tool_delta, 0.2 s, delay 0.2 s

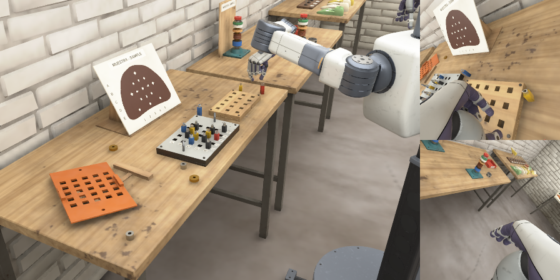R 772 398 1666, 0 100 0, 2 0 100, 96, tips 15 -12 123, 21 106 124, 4 106 125, -13 107 122, -28 104 102. L 199 627 1646, 0 100 0, 95 0 32, 13, tips 15 -27 124, 15 -67 126, 7 -43 74, -10 -40 66, -21 -40 59. Base. Camera 726, 0 49 87, 100 0 0

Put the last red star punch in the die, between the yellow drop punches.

R500499500500500500500 L541549521500501500499t500500500i500500500m500500500r500500500l500500500 B500500500
